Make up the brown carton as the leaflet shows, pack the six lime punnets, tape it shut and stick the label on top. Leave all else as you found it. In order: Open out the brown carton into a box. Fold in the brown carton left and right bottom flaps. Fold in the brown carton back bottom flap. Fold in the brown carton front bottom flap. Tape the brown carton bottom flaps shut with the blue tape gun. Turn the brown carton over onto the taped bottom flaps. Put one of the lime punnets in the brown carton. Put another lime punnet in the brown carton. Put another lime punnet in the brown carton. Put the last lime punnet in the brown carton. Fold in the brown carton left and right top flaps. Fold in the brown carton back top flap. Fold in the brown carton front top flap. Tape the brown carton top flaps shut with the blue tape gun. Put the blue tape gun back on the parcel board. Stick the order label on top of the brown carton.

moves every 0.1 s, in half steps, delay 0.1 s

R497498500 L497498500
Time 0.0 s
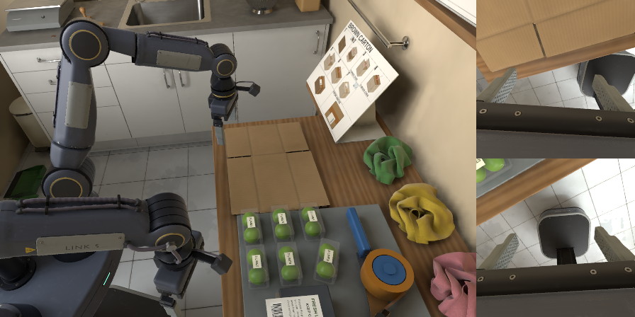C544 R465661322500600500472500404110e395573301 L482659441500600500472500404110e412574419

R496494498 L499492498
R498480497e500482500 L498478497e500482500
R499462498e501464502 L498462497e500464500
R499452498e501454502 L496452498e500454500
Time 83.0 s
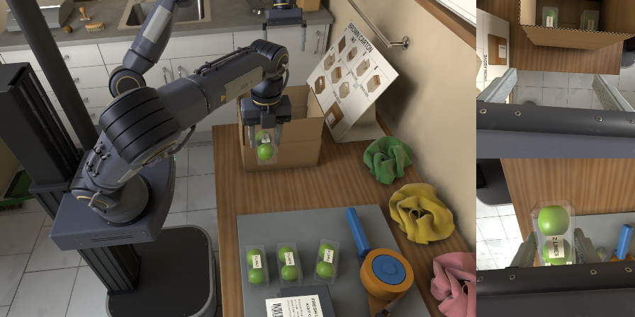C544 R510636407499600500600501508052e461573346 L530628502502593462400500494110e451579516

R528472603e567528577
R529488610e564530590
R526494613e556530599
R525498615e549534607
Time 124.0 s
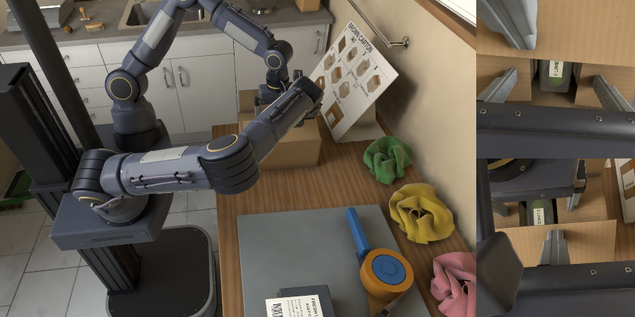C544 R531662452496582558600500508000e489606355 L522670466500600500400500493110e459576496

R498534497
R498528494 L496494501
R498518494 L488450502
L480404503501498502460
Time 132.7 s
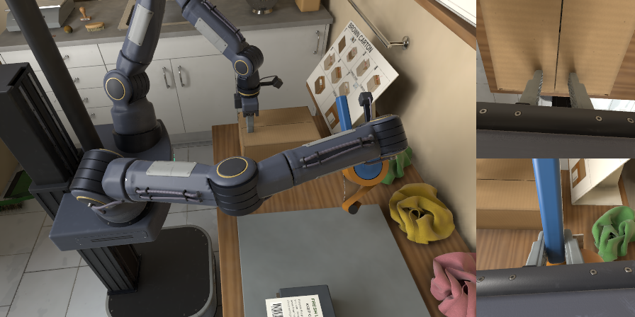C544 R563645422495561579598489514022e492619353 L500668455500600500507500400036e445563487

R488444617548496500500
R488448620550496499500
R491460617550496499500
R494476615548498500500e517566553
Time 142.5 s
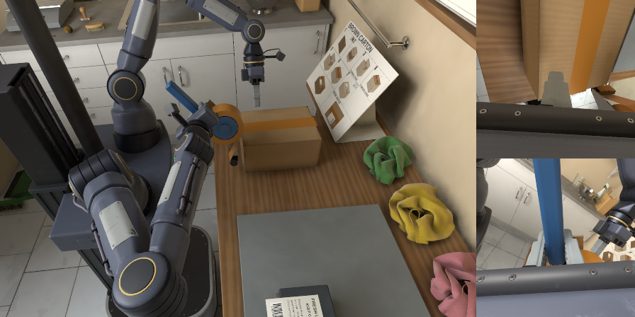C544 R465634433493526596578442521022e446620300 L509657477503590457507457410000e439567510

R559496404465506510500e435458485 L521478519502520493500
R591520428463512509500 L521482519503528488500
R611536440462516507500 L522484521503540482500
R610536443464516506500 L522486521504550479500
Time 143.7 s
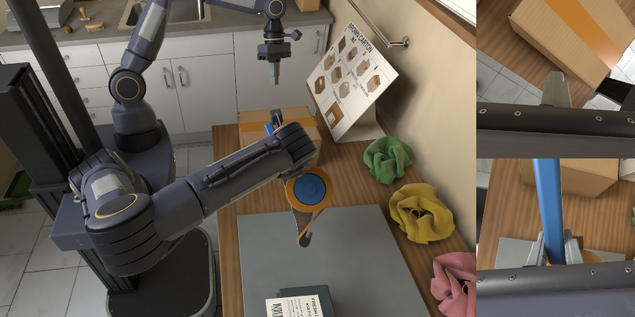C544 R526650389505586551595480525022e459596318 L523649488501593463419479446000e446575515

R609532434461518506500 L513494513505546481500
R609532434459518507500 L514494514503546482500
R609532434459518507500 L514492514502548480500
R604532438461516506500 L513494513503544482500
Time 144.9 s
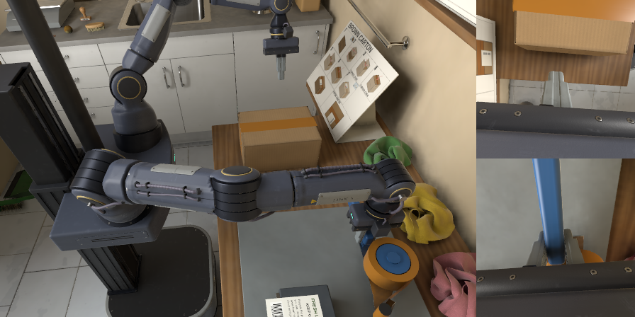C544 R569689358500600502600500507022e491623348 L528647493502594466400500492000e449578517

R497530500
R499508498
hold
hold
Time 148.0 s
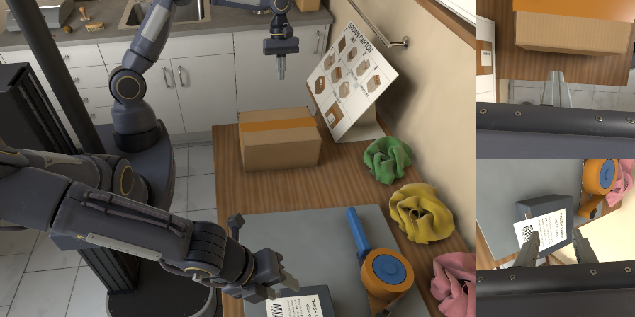C544 R510659316563578504578437505046e406572320 L528647493502594466400500492000e449578517

R460490473500502487500e446510497
R484496490e480506498
R498498501500500500500
hold
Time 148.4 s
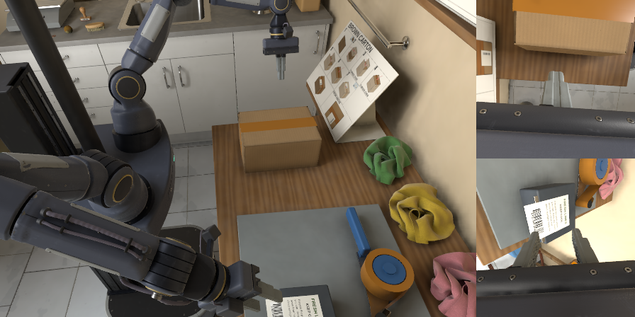C544 R505658312567574504574433504046e399574319 L528647492502594466400500492000e449578517

R497498500
R496506498501500494500
R494530499501500476500
R492552499502500460500
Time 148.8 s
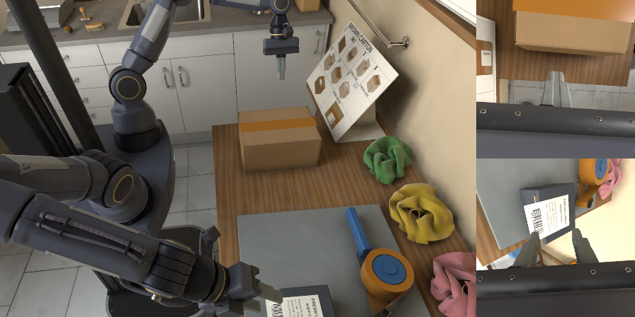C544 R505661312572570504569428504046e397578316 L528647493502594466400500492000e449578517

R492558499502500455500
R496550501502500458500
R505540503502500470500
R515528503502500483500 L498500501
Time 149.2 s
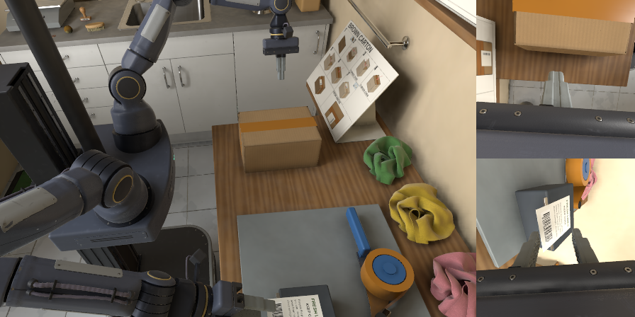C544 R504672312588547505547412503046e385605302 L528647492503594466400500492000e449578517

R525518503
R524512501499500498460
R513506500500500500460
R501502502500500500460
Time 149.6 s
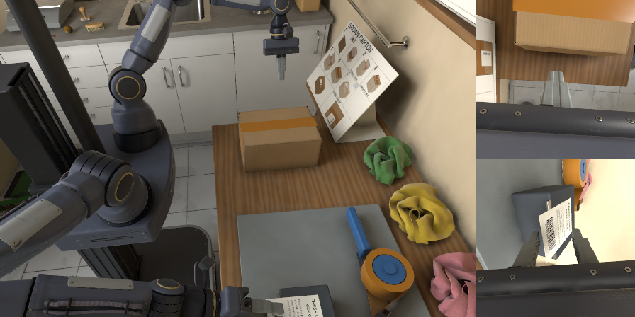C544 R509675312590544506544410503046e390609298 L528647492502594466400500492000e449578517

hold
R498496501500500500461
hold
hold
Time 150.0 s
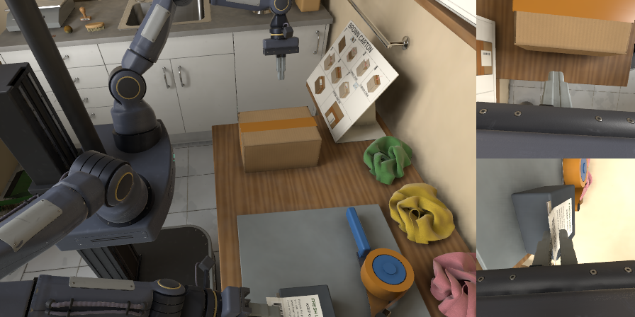C544 R509675312590544506544410502002e390609298 L528647492502594466400500492000e449578517

hold
hold
hold
hold
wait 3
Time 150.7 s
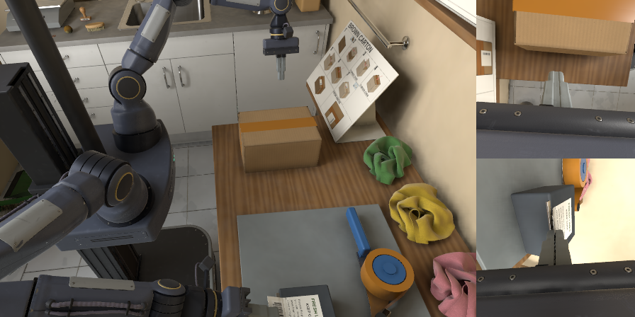C544 R509675312590544506544410503000e390609298 L528647492502594466400500492000e449578517

Re510486503
Re514476504
Re518474506
Re518472506
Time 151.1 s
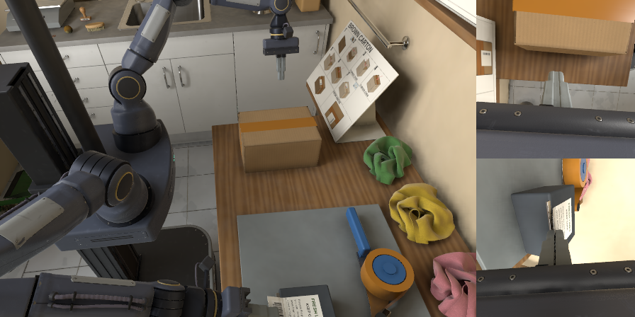C544 R509675312590544506544410503000e392606299 L528647492502594466400500492000e449578517

Re523468507
Re532460511
Re537454514
Re542450518
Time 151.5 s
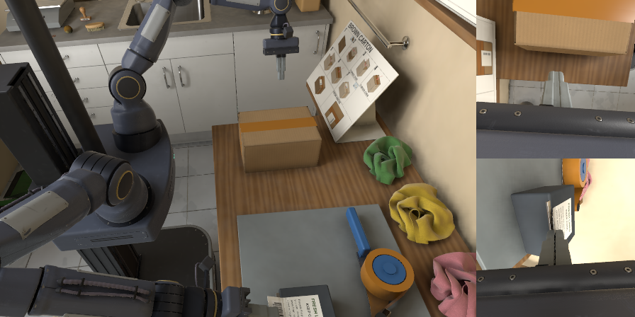C544 R509675312590544506544410502000e397598301 L528647492503594466400500492000e449578517

Re550448521
R498500501e553450525
Re557452526
Re557456526
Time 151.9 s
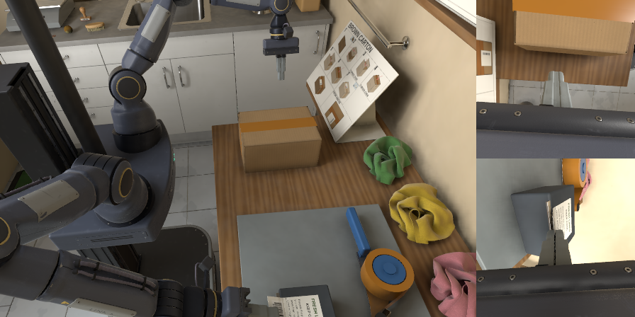C544 R509675312590544506543410502000e408588306 L528647492502594466400500492000e449578517

Re555460528
Re554466529
Re552470527
Re548476525
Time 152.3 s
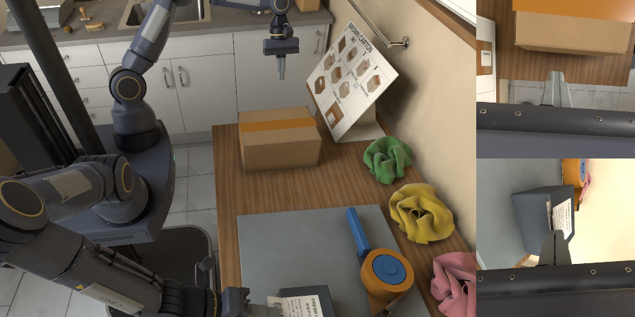C544 R509675312590544506544410502000e419581312 L528647492502594466400500492000e449578517

Re546480525
Re546482525
Re544484524
Re544486524
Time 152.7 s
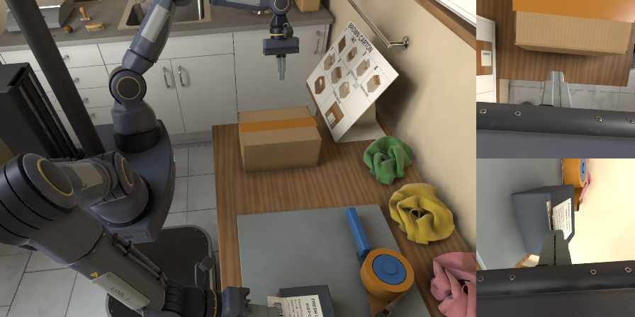C544 R509675312590544506544410502000e428577317 L528647492503594466400500492000e449578517

Re543488525
R498500501e541490526
Re541492526
Re543494525
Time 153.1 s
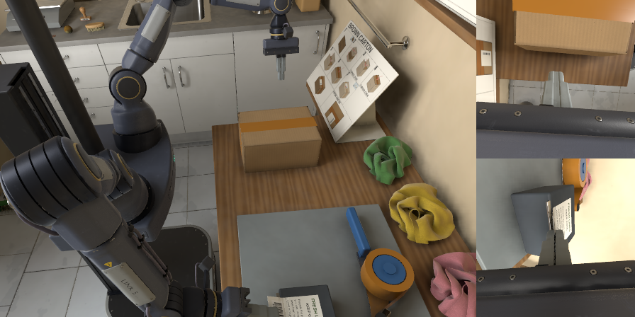C544 R509675312590544506544410502000e436575322 L528647492502594466400500492000e449578517

Re544496526
R498498501e542496528
R496478501e514484530
R491452502e479466535
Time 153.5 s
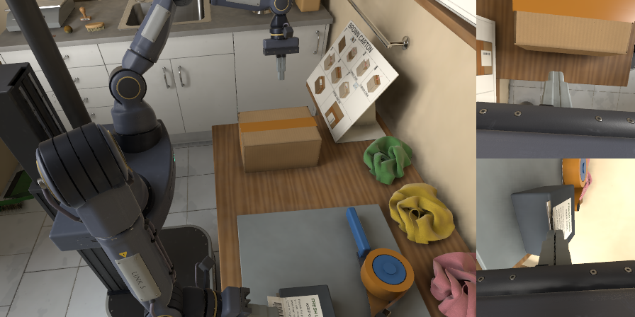C544 R509673312590544506544410502000e443573328 L528647492502594466400500492000e449578517

R489436512e453452540
R492428529498500501500
R498422558500500503500
R500418587501500504500
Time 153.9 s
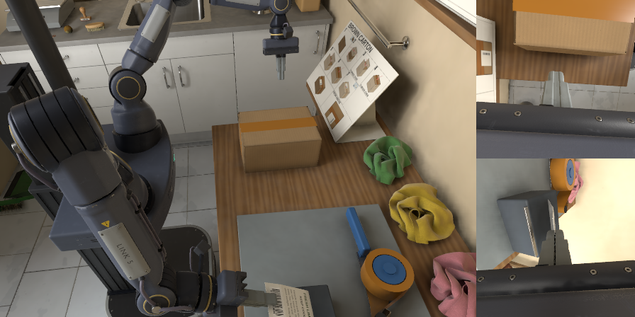C544 R508660318589545505545411503000e430563337 L528647492502594466400500492000e449578517

R500426610500498503500
R501446617
R502466618
R504482617
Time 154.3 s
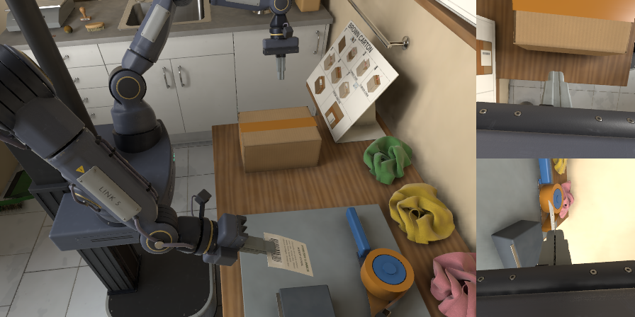C544 R509647342589546506546411503000e413556347 L528647493502594466400500492000e449578517

R502492611
R501494607500500497500
R501494607
R502494611500500497500
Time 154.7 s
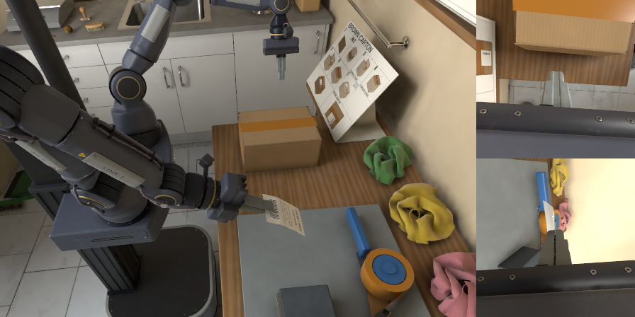C544 R509646365589545506545411503000e413556347 L528647493502594466400500492000e449578517

R503494613
R502494618500500497500
R502496628
R501500632500500497500
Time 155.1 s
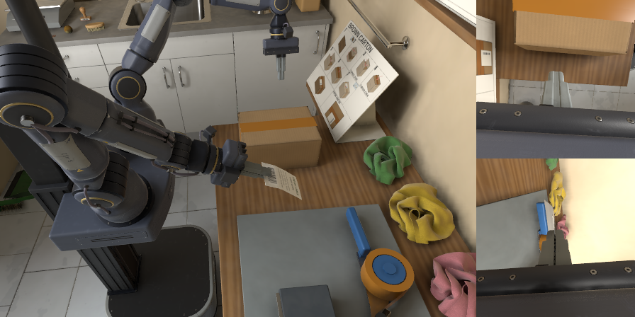C544 R510645390590544506543410503000e428557348 L528647493503594466400500492000e449578517

R500502635502500496500
R502502634501500494500
R503502636501498494500e603528594
R503504636501498494500e588532601 L506504482
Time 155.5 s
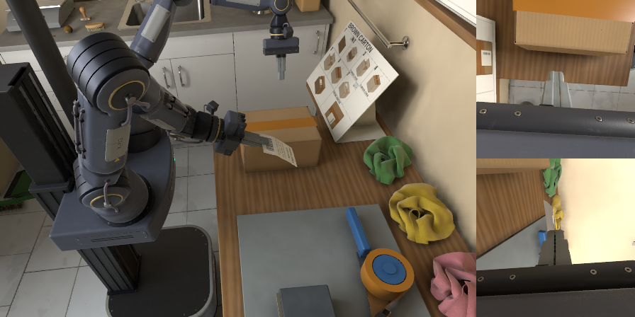C544 R511646418591541507541409504000e451561364 L528647493503594466400500492000e449578517

R503504636e572536609 L520512451
R502506634501500494500e555538614 L524516443
R503512636501500492500e546546619 L514508463
R503520633501498489500e536556622
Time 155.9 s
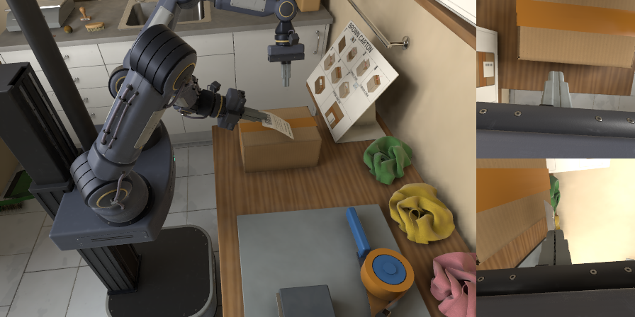C544 R512647446593537507537407503000e463570388 L532650484502594466400500492000e454580514

R502526631503498488500e526562623
R500524600503498490500e515552596
R500512548501500494500
hold
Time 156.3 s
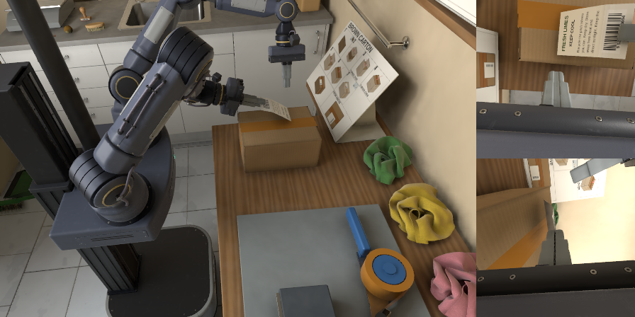C544 R512652467595531507531405503000e467579407 L532650485503594466400500492000e454580514

hold
hold
hold
hold
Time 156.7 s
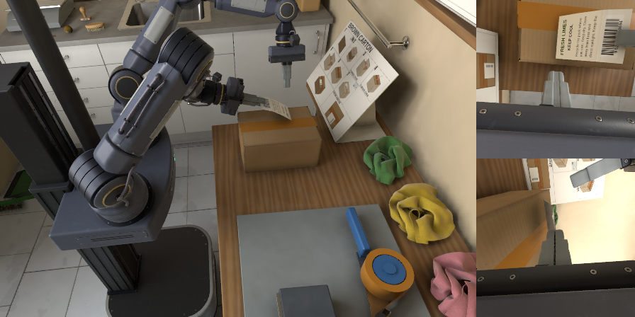C544 R512652467595531507531405503000e467579407 L532650484502594466400500492000e454580514

R501498494
hold
hold
hold
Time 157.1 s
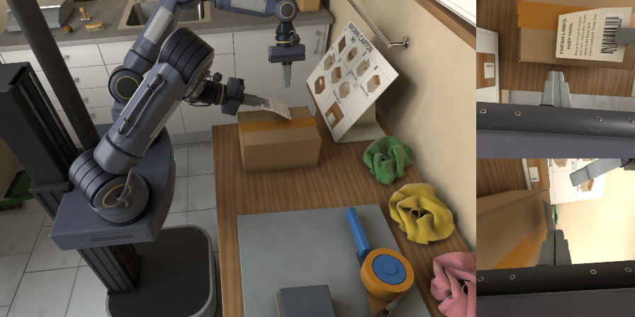C544 R513652467595531507531405503000e467579407 L532650484502594466400500492000e454580514

R499520498 L497522467518500501500
R499542498 L496544437538500503500
R499544496 L495556417549502504500
R498532497 L494550425548500503500
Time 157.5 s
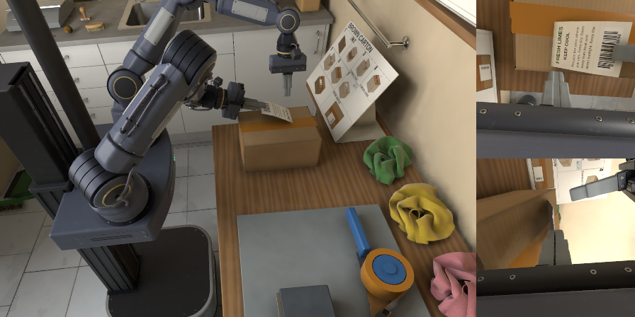C544 R513658466595531507531405503000e468583410 L532657474500599487400499493000e459579504

R496526498 L495530455530500499500
R497524500 L496512482
R497516500 L497514500501500502500
L499526498
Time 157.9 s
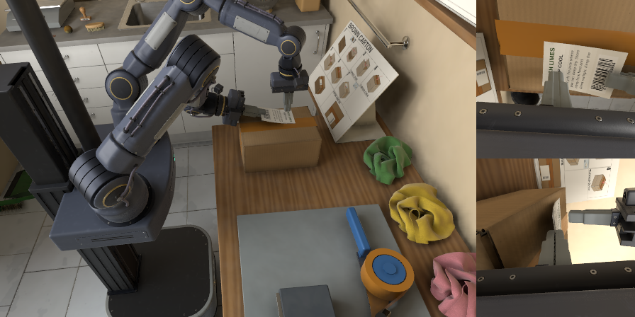C544 R513663467595531507531405503000e469586413 L531662469500600500400500492000e462579496

L499532498
R499498498500500500512 L499530498
L497518500
hold
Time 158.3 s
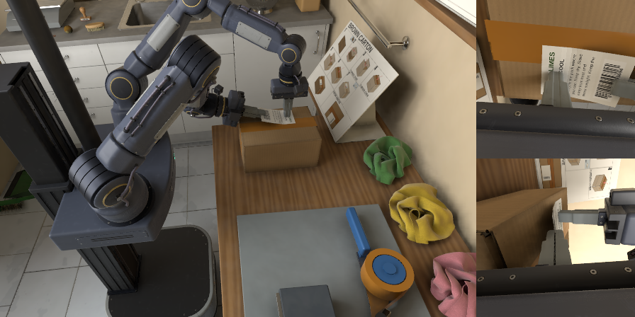C544 R513663466595531507531405503000e469586413 L531668469500600500400500493000e464581496

hold
hold
hold
R493496498
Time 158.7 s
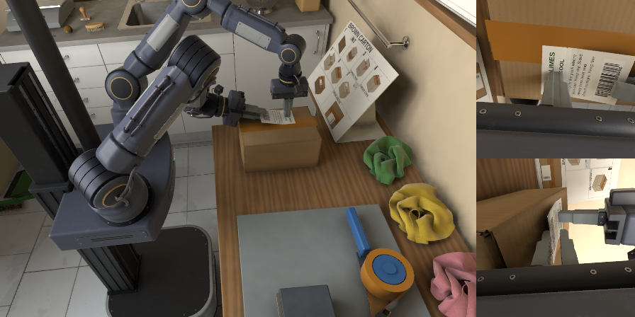C544 R513664466595531507531405503012e469586413 L531668469500600500400500492000e464581496

R478490497
R458484495e492490499
R447482491
R445480482500500500540 L492504499500500500528
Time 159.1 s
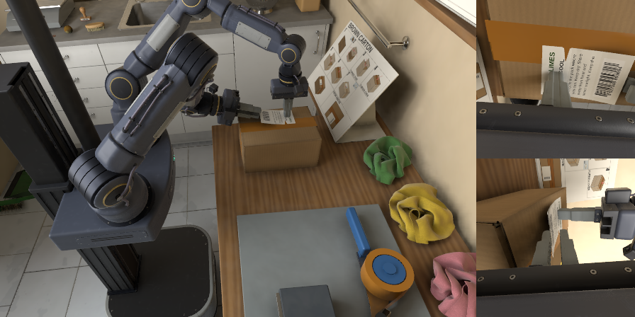C544 R506661466595531507531405503012e468584413 L531668469500600500400500492000e464581496

R457478465501500502540 L466492496
R467474442501500504540 L438480493
R470470414499500506540 L427480492
R471468396499500506540e488450415 L435494493
